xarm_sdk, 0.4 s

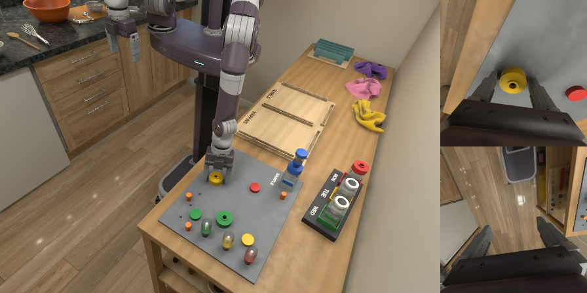R 326 -127 1196, 0 0 -100, 0 100 0, 94. L 386 327 887, 14 6 -99, -42 91 -1, 68. Base. Camera 940 590 1641, -65 -31 -69, -52 85 10
right.set_servo_cartesian([326.3, -127.2, 1195.9, -180.0, -0.1, 180.0])
right.set_gripper_position(850)
left.set_servo_cartesian([386.3, 326.7, 887.5, -179.5, 8.9, -155.0])
left.set_gripper_position(617)
base.move(0.0, 0.0, 0.0)

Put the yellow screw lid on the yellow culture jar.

right.set_servo_cartesian([326.1, -127.3, 1195.9, -179.9, -0.1, 180.0])
left.set_servo_cartesian([385.5, 326.2, 887.0, -179.5, 9.0, -154.9])
left.set_gripper_position(418)
base.move(0.0, -0.2, 0.0)
